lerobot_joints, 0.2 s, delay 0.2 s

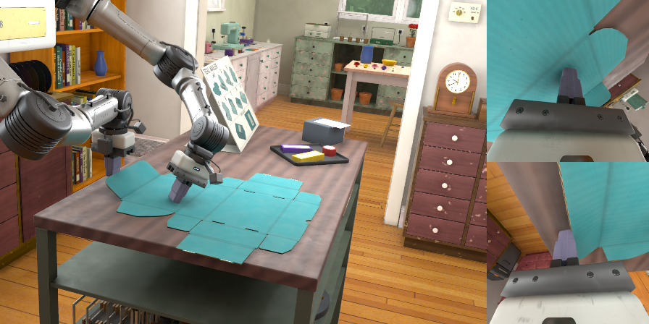R joints 49 6 -96 104 49 -90 11, 295 81 907, -1 0 -100, 100 -3 -1, 0. L joints 55 24 -86 75 91 -69 -1, 476 70 876, -33 -33 -88, -63 -62 47, 0. Torso joints 487. Base. Camera 967 -1057 1371, -26 91 -31, 95 30 8
{"right_j1.pos": 49.4, "right_j2.pos": 6.4, "right_j3.pos": -95.7, "right_j4.pos": 103.6, "right_j5.pos": 48.7, "right_j6.pos": -90.2, "right_j7.pos": 10.7, "right_grip.pos": 0, "left_j1.pos": 55.1, "left_j2.pos": 24.1, "left_j3.pos": -86.2, "left_j4.pos": 74.9, "left_j5.pos": 90.7, "left_j6.pos": -69.4, "left_j7.pos": -0.6, "left_grip.pos": 0, "t1.pos": 487.2, "forward.pos": 0.0, "left.pos": 0.0, "turn_left.pos": 0.0}

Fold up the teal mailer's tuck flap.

{"right_j1.pos": 52.7, "right_j2.pos": 7.0, "right_j3.pos": -92.4, "right_j4.pos": 100.6, "right_j5.pos": 52.5, "right_j6.pos": -90.1, "right_j7.pos": 5.8, "right_grip.pos": 0, "left_j1.pos": 54.4, "left_j2.pos": 23.8, "left_j3.pos": -86.6, "left_j4.pos": 74.7, "left_j5.pos": 90.6, "left_j6.pos": -69.1, "left_j7.pos": -0.6, "left_grip.pos": 0, "t1.pos": 486.6, "forward.pos": 0.0, "left.pos": 0.0, "turn_left.pos": 0.0}
